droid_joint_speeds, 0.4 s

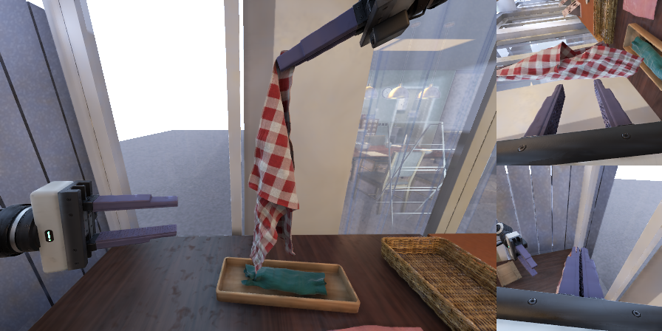R joints 122 37 -62 72 121 -74 171, 504 -69 662, 40 83 -39, 90 -44 0, 2. L joints 34 81 -20 124 142 -38 41, 434 147 388, 38 -91 -15, -7 14 -99, 50. Torso joints 359. Base. Head 0 17. Camera 163 0 573, 95 0 -30, 0 -100 0

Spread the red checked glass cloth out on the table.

[0.00, 0.00, 0.00, 0.00, 0.00, 0.00, 0.00, 1.00, 0.00, 0.00, 0.00, 0.00, 0.00, 0.00, 0.00, 0.61, 0.000, 0.000, 0.000, 0.000, 0.00, 0.00]
